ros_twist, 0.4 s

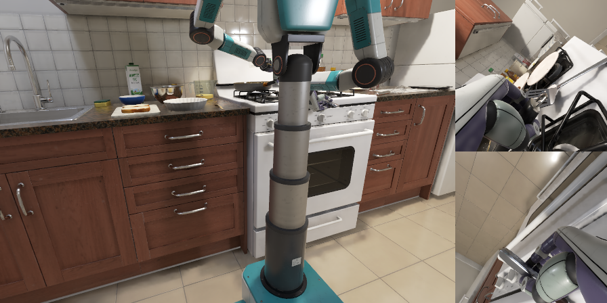R 255 -386 916, 1 -100 -1, 11 1 -99, 6, tips 15 38 122, 20 59 122, 4 58 123, -13 56 120, -28 57 107. L 474 -244 1002, 22 -36 -91, -20 89 -40, 3, tips 15 -45 119, 21 -65 122, 4 -61 122, -12 -67 119, -27 -74 108. Camera -666 468 1075, 89 -31 -32, -34 -94 -3

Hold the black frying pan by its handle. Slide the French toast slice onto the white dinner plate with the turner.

right_twist: {linear: {x: -0.004, y: -0.003, z: 0.008}, angular: {x: 0.00, y: 0.00, z: 0.00}}
right_gripper: {position: 0.000}
right_thumb: {thumb_x: 0.010, thumb_y: 0.046, thumb_z: -0.040}
right_index: {index_x: -0.002, index_y: -0.028, index_z: -0.012}
right_middle: {middle_x: 0.000, middle_y: -0.015, middle_z: -0.008}
right_ring: {ring_x: 0.003, ring_y: -0.008, ring_z: -0.003}
right_little: {little_x: -0.001, little_y: -0.004, little_z: 0.000}
left_twist: {linear: {x: -0.004, y: -0.003, z: 0.000}, angular: {x: 0.00, y: 0.00, z: 0.00}}
left_gripper: {position: 0.000}
left_thumb: {thumb_x: 0.000, thumb_y: 0.000, thumb_z: 0.000}
left_index: {index_x: 0.000, index_y: 0.000, index_z: 0.000}
left_middle: {middle_x: 0.000, middle_y: 0.000, middle_z: 0.000}
left_ring: {ring_x: 0.000, ring_y: 0.000, ring_z: 0.000}
left_little: {little_x: 0.000, little_y: 0.000, little_z: 0.000}
